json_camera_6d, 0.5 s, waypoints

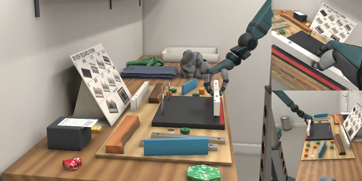R 319 7 1539, -6 100 -3, -98 -5 17, 15, tips 15 32 124, 21 61 125, 4 61 125. Base. Camera 462, -1 -97 -23
{"arm": {"position": [0.319, 0.007, 1.539], "rotation": [-0.169, -0.042, -0.985, -0.984, -0.051, 0.171], "gripper": 0.015, "thumb": [0.015, 0.032, 0.124], "index": [0.021, 0.061, 0.125], "middle": [0.004, 0.061, 0.125]}, "base": [0.000, 0.000, 0.000]}

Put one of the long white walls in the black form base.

{"arm": {"position": [0.320, 0.034, 1.545], "rotation": [-0.170, -0.041, -0.985, -0.984, -0.052, 0.172], "gripper": 0.000, "thumb": [0.016, 0.050, 0.118], "index": [0.020, 0.050, 0.121], "middle": [0.005, 0.054, 0.122]}, "base": [0.000, 0.000, 0.000]}
